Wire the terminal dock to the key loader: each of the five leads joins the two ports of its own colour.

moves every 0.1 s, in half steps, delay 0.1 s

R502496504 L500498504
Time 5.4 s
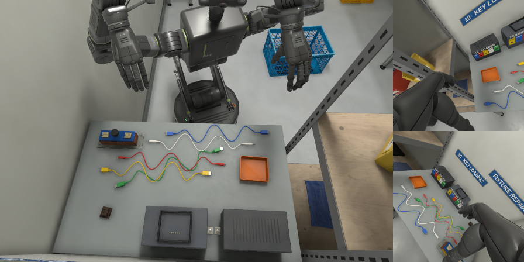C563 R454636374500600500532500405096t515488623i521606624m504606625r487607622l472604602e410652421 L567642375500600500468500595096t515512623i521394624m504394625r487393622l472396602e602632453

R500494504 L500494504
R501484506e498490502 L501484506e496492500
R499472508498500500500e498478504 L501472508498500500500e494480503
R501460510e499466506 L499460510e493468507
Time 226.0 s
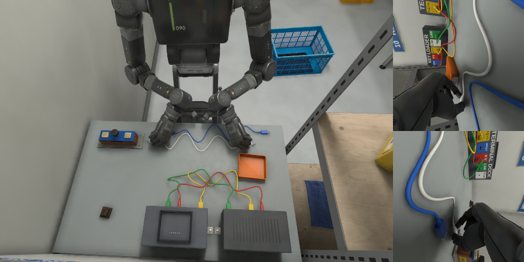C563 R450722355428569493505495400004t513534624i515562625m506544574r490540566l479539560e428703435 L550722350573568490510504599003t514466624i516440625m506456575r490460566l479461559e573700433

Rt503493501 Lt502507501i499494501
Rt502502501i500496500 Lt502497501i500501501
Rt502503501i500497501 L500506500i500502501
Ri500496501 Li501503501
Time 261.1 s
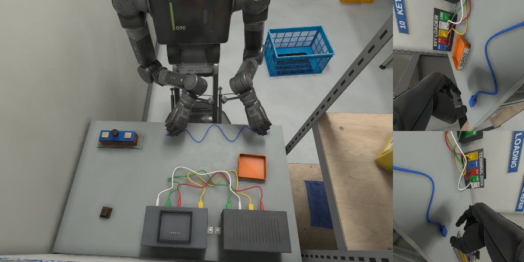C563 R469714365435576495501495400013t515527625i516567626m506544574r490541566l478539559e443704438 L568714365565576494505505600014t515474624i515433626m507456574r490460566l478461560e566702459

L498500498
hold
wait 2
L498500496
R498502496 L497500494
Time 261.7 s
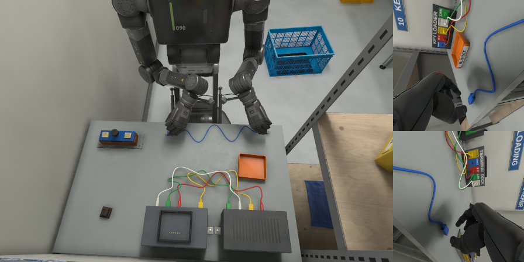C563 R469714365434575496501496400013t515527625i516567626m506544574r490541566l478539559e443704438 L568714365565575494504504600014t515474624i515433626m507456574r490460566l478461560e566702459

L497500494
hold
hold
hold
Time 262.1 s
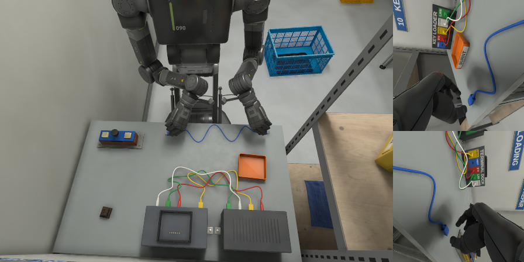C563 R469714364434575496501496400013t515527625i516567626m506544574r490541566l478539559e443704438 L568714364565575494504504600014t515474624i515433626m507456574r490460566l478461560e566702459

R498514498500500504500 L502512498500496496500
R498528498501500506500 L506526495499492494500
R498532498501498506500 L504532496499492494500
R500526498 L502528496
R500522498 L500524498
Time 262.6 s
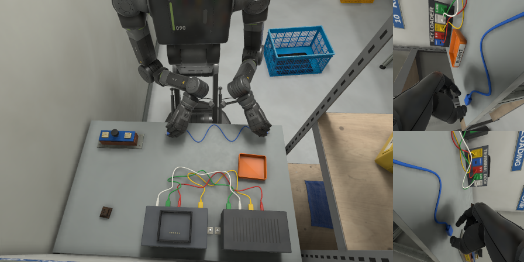C563 R468719364432573496502496400013t515527625i516567626m506544574r490541566l478539559e442704439 L569719364568573497500504600014t515474624i515433626m507456574r490460566l478461560e564703460

R500520500 L500520498
R498514500 L500512498
hold
hold
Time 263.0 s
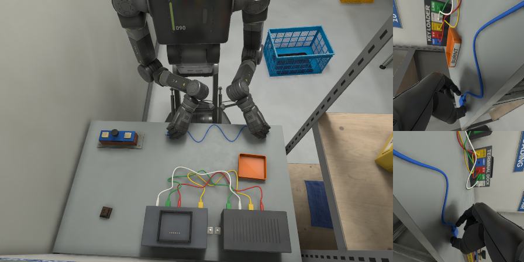C563 R469721365432573495502496400013t513527624i516567626m506544574r490541566l478539559e442704440 L568721364568573496500505600014t513473624i515433626m507456574r490460566l478461560e564703460

Rt502498500
Rt503498500 Lt503501501
R496502498t502505500i500494500 Lt502496501i500506500
Rt502504501 L502502500
R498500498i500494500 L502500500t502494500i501506500
Rt502506500i501493500 Lt502493500i501506500
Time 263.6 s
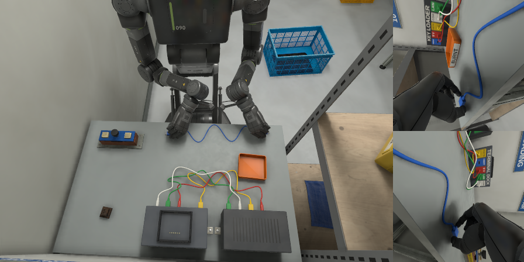C563 R469721365432573495502496400009t513529625i515562626m506544574r490541566l478539559e442704440 L568721364568573497500505600010t513472625i515438626m507456574r490460566l478461560e564703460

Rt502507500i501493500 Lt502493500i501506500
Rt502508499i501493499 Lt502495500
Rt502506498i501494498 Lt502494498i500505498l500500499
Rt502510497i501490496m500500498r500500498l501500498 Lt502489496i501509496m500500497r500500498l501500497
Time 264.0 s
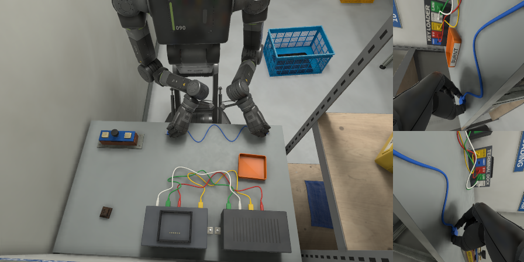C563 R469721364432573495502496400006t513530626i516559627m506544574r490541566l478539559e442704439 L568721364568573497500505600006t513469626i516441627m507456574r490460566l478461560e564703460

Rt502514496i502487495m500500497r500500497 Lt503486495i502512495r500500497
Rl501501497 Li502511496m500500497
R498498498t503514496m500500497r500500497 L500496498t502491498i501507498m500500497r500500497l501500497
R498490498m500500497r500500497l501500498 L500490498t502492498i501506498m500500497r500500497
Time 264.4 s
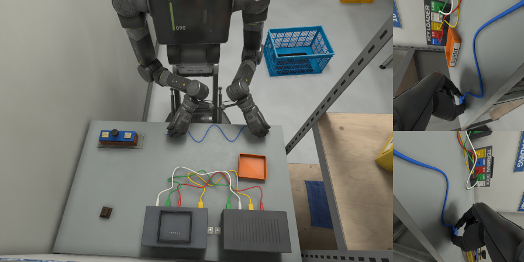C563 R469721364432573495502496400005t513531625i516558626m506544572r490541563l479539557e442704440 L569721364568573497500505600004t513468624i516441625m507456571r490460563l479461557e564702460

R498480498t503512496i502489496m500500497l500500498 L500480498t502494499i501505499m500500497
R498472498t501508498i501493498m500500497r500500497l500500498 L498472498m500500497r500499498l500499498
R498468498t501507498i501494498m500500497l500501498 L498468498e505500487
R498466498m500500497r500501498 L498466498r499499499e512500483
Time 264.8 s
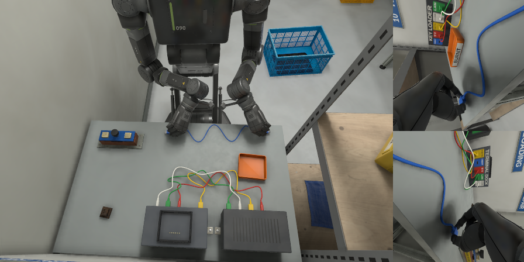C563 R468718364432573495502496400005t514531625i516558626m506544568r490541560l479540554e443704439 L569718364568573497500505600005t514468625i516441626m507456567r491460560l479460554e564703459

R500472498 L500472498e516498484
R500486498m500500499
hold
hold
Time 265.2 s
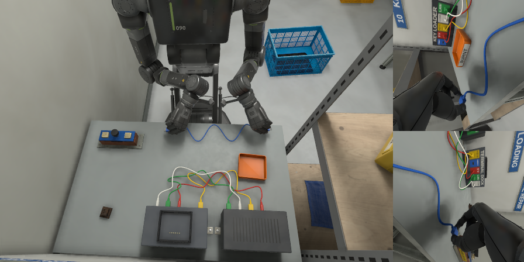C563 R469713364432573495502496400005t514531625i516559626m506544566r490541559l479540553e444704438 L569714364568573497500505600005t514468625i516441626m507456567r490459560l479460554e567702457

R497498494500496500500i501493498m500500501r499500500 L478490484500510500500t500493498i500507498r500499500
R495496488500492500500t501508498i501492498 L459480470500522500500i501507497r500499499
R492494483500486500500m501500500 L441470456500534500500m500500499
R492494481502484500500m500500499 L435468450500540500500
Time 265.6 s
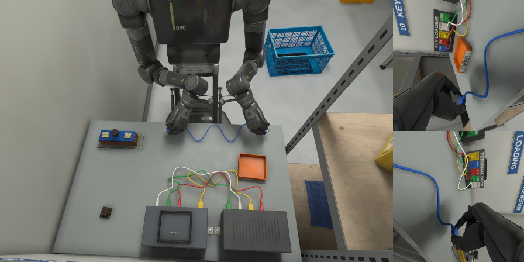C563 R468713363432573492507496400005t514531625i516559626m506544567r490541559l479540553e442704437 L563711359567573489512505599005t513469625i516441625m507456566r490459559l479460553e567703453

R492492479502482500500i501492497r500501499 L430466447500542500500l500499499
R492492479502480500500 L428468445500542500500
R490492477500478500500 L426474443500542502500r500499499
R490492477500478500500 L424480442500544502500t502491498i501508498m500500499
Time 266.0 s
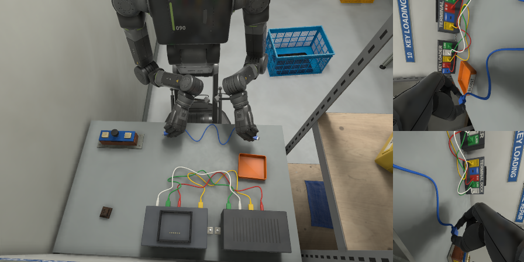C563 R467712359434573484520497402005t514531625i516558626m506544566r490542558l479540553e437704436 L549705348561573471539504592005t513469625i516441625m507456566r490458558l479459553e567703443

R490492477500480502500 L421486440500544500500t502492498i501507498
R492490479500480500500 L419490438500544500500t502490497i501509497m500499498r500500499l500500499
R492492477502478500500 L419494436500542502500t501489497i501510497r500499498
R492492479502478500500e462494484 L421494436500542502500t502488496i502512496
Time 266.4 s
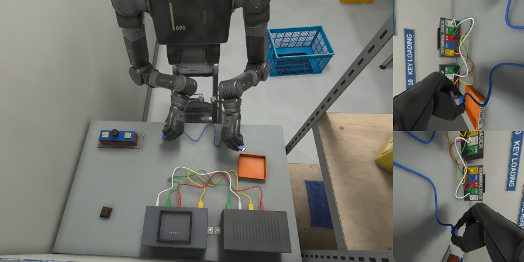C563 R465710354436573475533497406005t514531625i516558626m506544566r490542558l479540553e431703434 L533703336551573455563504578005t514468624i516441625m507455564r490458557l478459552e567701431

R490492477500478500500e457492476 L419494436500542502500t502486496i502513496m500500499
R492490479500480500500e455488474 L419492436500542502500t502485496i502514495
R490490477502480500500 L419492436500544502500
R492490479502480500500 L421492436500544502500t503485496l500499499
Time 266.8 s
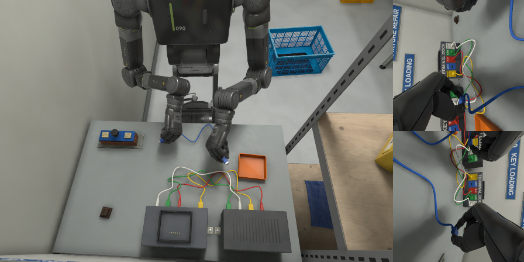C563 R464709349440573467546498411005t514531625i516558626m506544566r490542558l479540553e423701430 L517702324536574443582504557004t513468624i516441625m507455563r490457556l478459552e566697417

R490492477500478500500 L421494436500544502500
R492492479500478500500 L421494436500542502500
R490490479500478500500 L423494436500542502500
R492490479502480500500 L425496433500544502500e501440413
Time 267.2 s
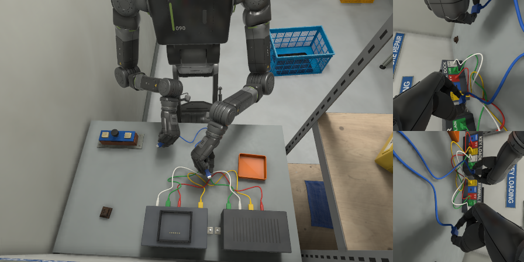C563 R462707345445573459558499419005t514531625i516558626m506544566r490542558l479540553e417699427 L501701311519574436595504532004t513468625i516441625m507455563r490457556l478458551e564690403

R492490479502480500500 L439506434500542502500e506434419
R492492481500480500500 L457516434500540502500
R492490483500482500500 L476524438500534502500
R493492487500484500500 L486528445500530502500
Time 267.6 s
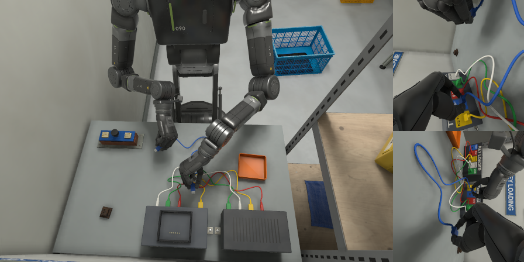C563 R460706340450573453568499427005t514531625i516558626m506544566r490542558l479540553e410697425 L491704298501574433600504507004t513468625i516441625m507455563r490457556l478458551e563678389

R495492488500486500500 L495528456500524502500
R495494490500488500500t500509498 L500522464498518502500
L502512480t502490497i502510497m500500499
L501504492498504500500t501493498i501507498
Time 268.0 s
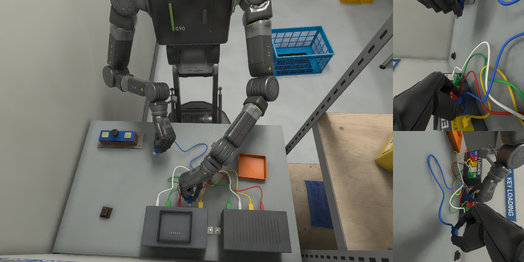C563 R460705338454573450574500432005t513531625i516558626m506544566r490542558l479540553e407695423 L490709290493574433600505495005t513468625i516441625m507455563r490457556l478458551e559673384

L500500502500502500500m500500501r500500501l501501501
Li501507498r500501501
Lm500501502l501501502
hold
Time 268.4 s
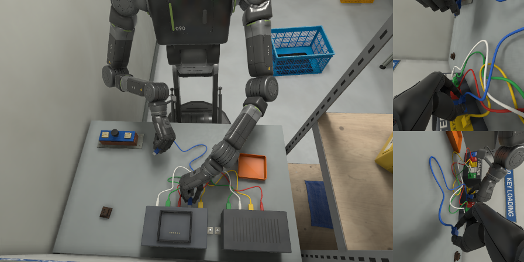C563 R460705338454573450574500432005t513531625i516558626m506544566r490542558l479540553e407695423 L490709290492574433600505494005t513468624i516441626m507455564r490458557l479459552e559673384

hold
hold
R502496504 L502496504
L503496506
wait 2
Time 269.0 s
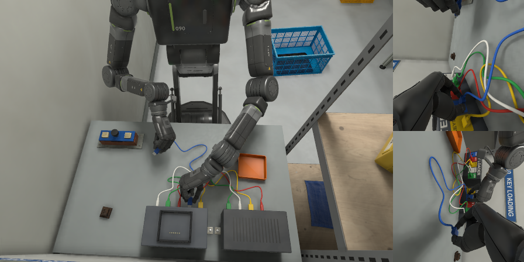C563 R460705338454573450574500432005t513531625i516558626m506544566r490542558l479540553e407695423 L490709291492574433600505494005t513468624i516441626m507456564r490458557l479459553e559673384

R502498502
hold
L500498500500498500500
R500498502500500502500 L498500496498492500500
L497498494496490500500
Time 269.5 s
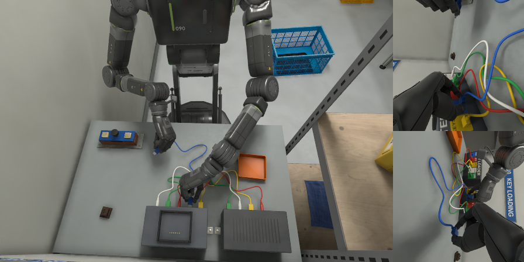C563 R460705338454573450574500432005t513531625i516558626m506544566r490542558l479540553e407695423 L490709290493574433600505496005t513468624i516441626m507456564r490458557l479459553e559673384

L497498494
L499496494
L502498496
hold
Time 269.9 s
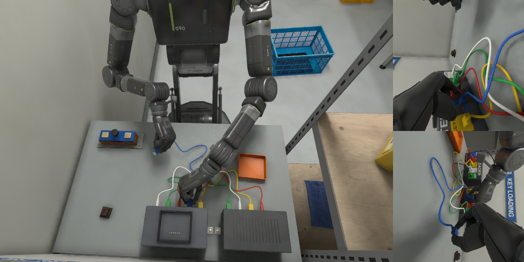C563 R460705338454573450574500432005t513531625i516558626m506544566r490542558l479540553e407695423 L490709289495573432600505498005t513468624i516441626m507456564r490458557l479459553e558673384

L500498500
L498498498
L500498498
L502496498
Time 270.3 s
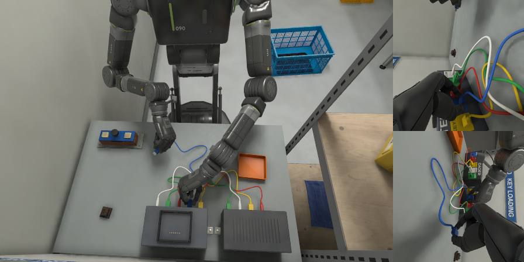C563 R460705338454573450574500432005t513531625i516558626m506544566r490542558l479540553e407695423 L490709288495573432600505498005t514468624i516441626m507456564r490458557l479459553e557673384

L502496498
L502498498t501492498i501508497r500500501
L502498498t501491498i501509497r499500500
Lt501489497i501511496m500499499r499499499l500500499
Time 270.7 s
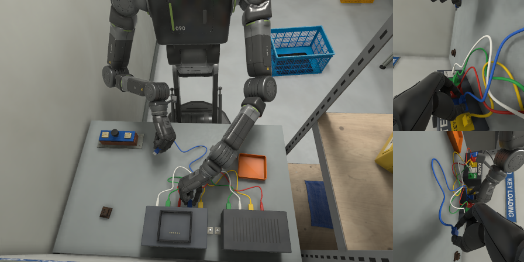C563 R460705338454573450574500432005t513531625i516558626m506544566r490542558l479540553e407695423 L490709288495573432600505498005t514468624i516441625m507456565r490458558l479459553e557673383

Lt502488496i502512496
Lt502486496i502513496
Rt502509498 Lt502482494i503517494
L500498496t503472489i505527487
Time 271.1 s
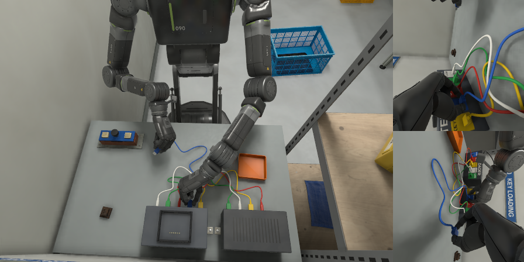C563 R460705338454573450574500432005t513531625i516558626m506544566r490542558l479540553e407695423 L490709288495573432600505498004t514468624i516441625m507455564r489457557l478459552e557672383

L501500492t505464483i507535481
L501498488i507535480
L503498486t504463482r500500499l500499499
L502498484m500500499
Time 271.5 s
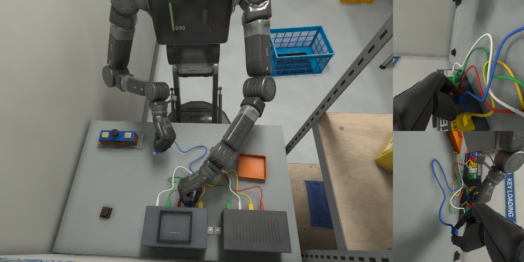C563 R460705339454573450574500432005t513531625i516558626m506544566r490542558l479540553e407695423 L490709287495573432600505498003t515467624i516442625m507455563r490457557l478459552e556671383

L504500481
L504500479
L504498479
L504498481
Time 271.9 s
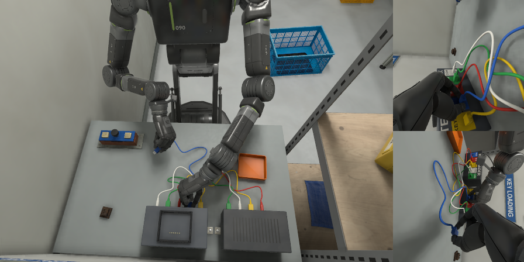C563 R460705339454573450574500432005t513531625i516558626m506544566r490542558l479540553e407695423 L490709286495574433600505498003t515467624i516442625m507455563r490457556l478458551e554670382

L504498483498498500500
Lt505464482
hold
L503500494
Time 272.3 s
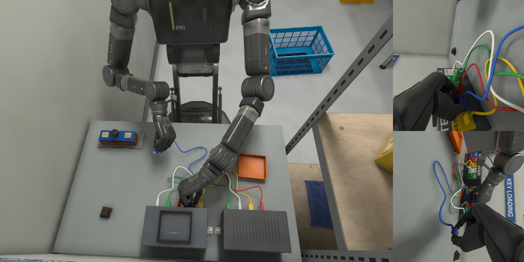C563 R460705339454573450574500432005t513531625i516558626m506544566r490542558l479540553e407695423 L490709286495574433600505498003t515467624i517442625m507455563r490457556l478458551e554670381

L502500502
L500500504
hold
hold
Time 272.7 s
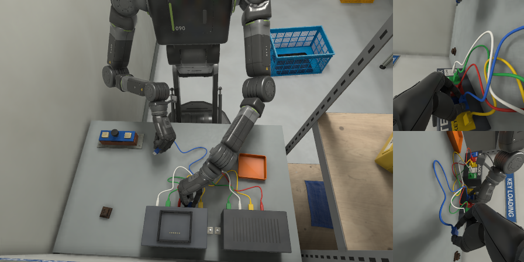C563 R460705338454573450574500432005t513531625i516558626m506544566r490542558l479540553e407695423 L490709286495573432600505499003t514467624i516442625m507455563r490457556l478458551e556671382

hold
Lt503479492i503521491
Lt500498500i500502500
Lt500501500i499499500
